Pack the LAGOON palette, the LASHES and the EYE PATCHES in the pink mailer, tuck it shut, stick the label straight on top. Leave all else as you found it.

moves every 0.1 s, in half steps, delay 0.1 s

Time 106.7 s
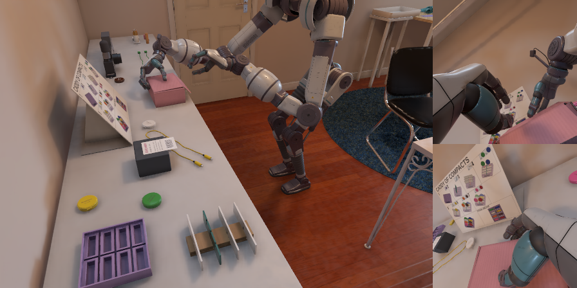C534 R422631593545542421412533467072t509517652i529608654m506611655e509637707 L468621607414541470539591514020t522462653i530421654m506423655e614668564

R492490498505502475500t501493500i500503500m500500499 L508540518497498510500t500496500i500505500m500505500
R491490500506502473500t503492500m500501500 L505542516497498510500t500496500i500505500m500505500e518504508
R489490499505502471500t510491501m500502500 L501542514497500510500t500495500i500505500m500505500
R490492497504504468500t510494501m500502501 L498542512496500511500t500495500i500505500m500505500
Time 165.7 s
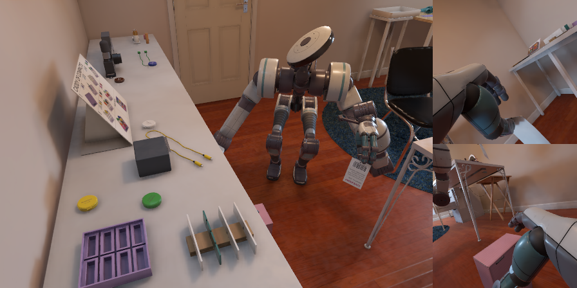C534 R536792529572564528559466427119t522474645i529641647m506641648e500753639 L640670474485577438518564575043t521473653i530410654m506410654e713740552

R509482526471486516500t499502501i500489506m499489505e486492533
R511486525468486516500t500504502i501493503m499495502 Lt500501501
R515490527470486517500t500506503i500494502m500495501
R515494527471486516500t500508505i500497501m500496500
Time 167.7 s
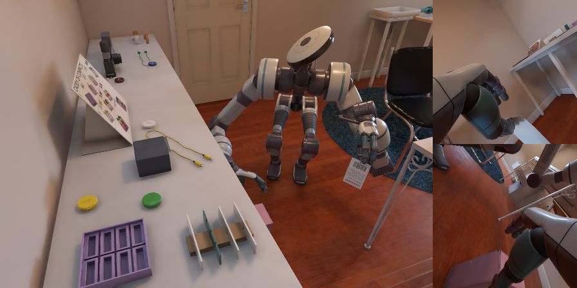C534 R548789553522586454598482512116t521490653i530626655m506626654e498748681 L640670473485577438518564575043t521474653i530410654m506410654e713740552

R508516507470486517500
R507518508470486517500 Lt500501501
R506514506476488514500
hold
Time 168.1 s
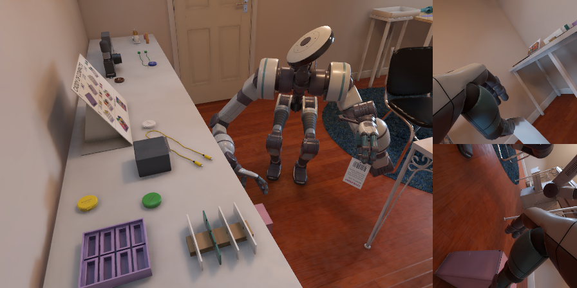C534 R549792553518576438597497524116t521490653i530626655m506626654e500747687 L640671473485577438518564575044t521475653i530410654m506410654e713740552

R500500500497500501500
Lt500499500
hold
R502510492
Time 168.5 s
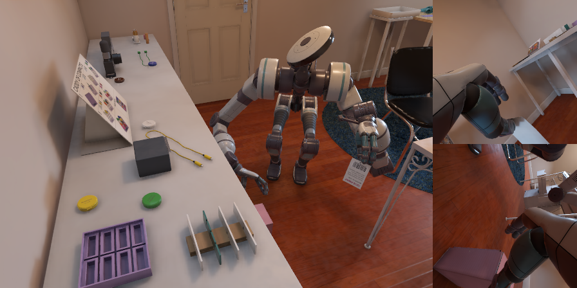C534 R549792553517574435597500525116t521490653i530626655m506626654e500747688 L640670473485577438518564575044t521474654i530410654m506410654e713740552

R505530475
R507544463 Lt500500499
R507546458
R507544460e524528461
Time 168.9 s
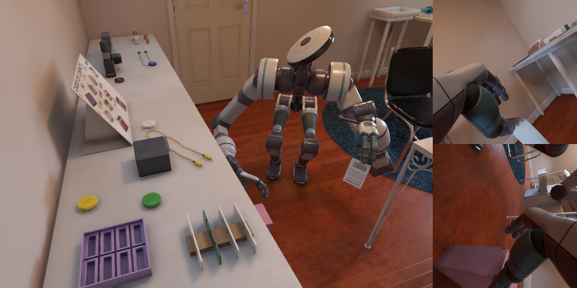C534 R551799548518574436597499525116t521490653i530626655m506626654e503751681 L640671473485577438518564575043t521474653i530410654m506410654e713740552

R507542463
R507538467
R506528473
R505522482
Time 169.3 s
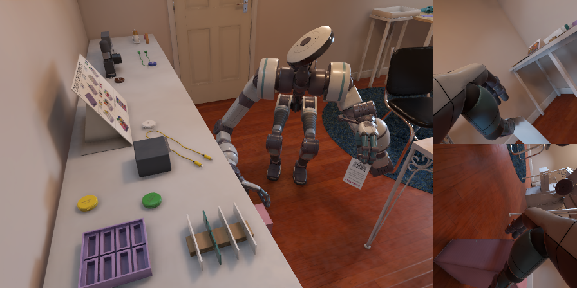C534 R552807540518574436597499526116t521490653i530626655m506626654e507755674 L640671473485577438518564575043t521474653i530410654m506410654e713740552

R503520483
R503516486
hold
hold
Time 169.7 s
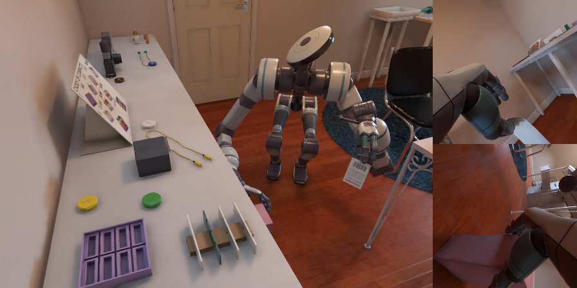C534 R553811537518574436597499526116t521490653i530626655m506626654e509757671 L640671473485577438518564575043t521474653i530410654m506410654e713740552

Rt500502500m500498500
Rt500505500i500497500m500495500
Rt500505500m500495500 Lt500499500
Rt500505500i500497500m500495500 Lt500499501
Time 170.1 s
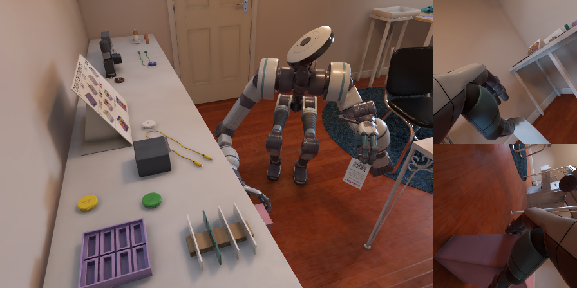C534 R553811537517574436597499525109t522494653i530624655m506623654e509757671 L640671473485577438518564575043t521474653i530410654m506410654e713740552

Rt500505500i500496500m500495500
Rt500505500m500495500
Rt500505500i500497500m500495500
Rt500505500i500497499m500495500
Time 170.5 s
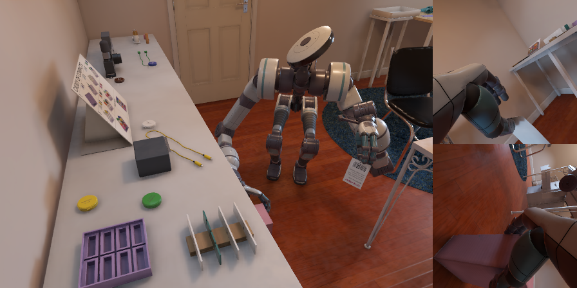C534 R553811537517574436597499525097t522500653i530619655m506617654e509757671 L640671473485577438518564575042t521473654i530410654m506410654e713740552

Rt500505500i500497500m500495500
Rt500505500i500496500m500495500 Lt500501499
Rt500504500i500495500m500495500
Rt500504500m500495500
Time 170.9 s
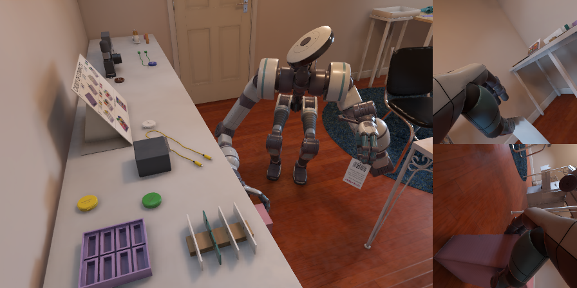C534 R553811537517574436597499525085t522506653i530614655m506610654e509757671 L640670473485577438518564575043t521474653i530410654m506410654e713740552

Rt500504500i500496500m500499500
Rt500499500i500495500m500501500
Ri500495500
Rt500506500i500498500m500497500
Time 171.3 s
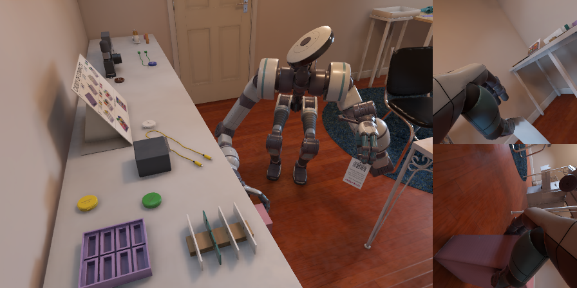C534 R553811537517574436597499525082t522506653i530609655m506610654e509757671 L640671473485577438518564575043t521474653i530410654m506410654e713740552

Rt500519499i500492500m500494499
Rt501530497i500484500m500490499
Rt501529497i500482500m500490499
Rt501527496i500479498m500485499
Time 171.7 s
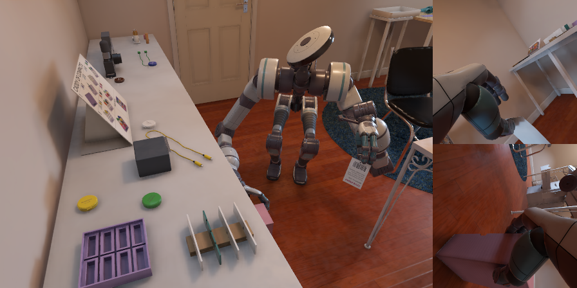C534 R553811537517575436597499525068t522517653i530605655m506606654e509757671 L640671473485577438518564575043t521474653i530410654m506410654e713740552

Lt500500501
Rt501528495
Rm500488498
hold
R500498500
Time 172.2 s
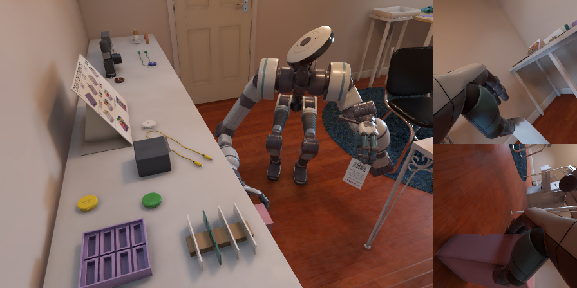C534 R553811537517574436597499525068t522516653i530604655m506604654e509757671 L640671473485577438518564575043t521474654i530410654m506410654e713740552

R500492500
R500484500
R500474500 Lt500499499
R500462500
